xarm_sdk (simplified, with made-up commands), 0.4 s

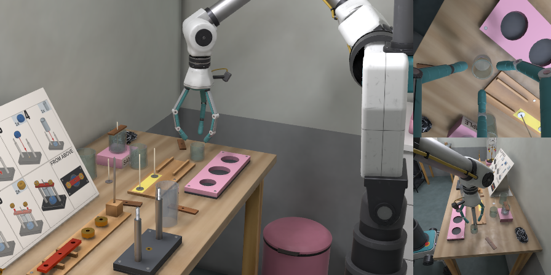R 518 -295 74, 1 0 -100, 0 100 0, 56, tips 0 -34 200, 30 17 199, -30 17 199. Base. Camera 93 1435 755, 21 -91 -36, -97 -23 3
arm.set_servo_cartesian([517.5, -295.0, 74.0, 179.9, 0.4, 179.9])
arm.set_gripper_position(271)
arm.move_thumb(0.0, -34.4, 199.8)
arm.move_index(29.7, 16.9, 199.4)
arm.move_middle(-29.8, 16.9, 199.4)
base.move(0.0, 0.0, 0.0)

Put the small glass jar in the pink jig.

arm.set_servo_cartesian([516.3, -294.7, 47.2, 179.9, 0.3, 179.9])
arm.set_gripper_position(273)
arm.move_thumb(0.0, -34.7, 199.8)
arm.move_index(30.3, 17.4, 199.8)
arm.move_middle(-30.5, 17.5, 199.8)
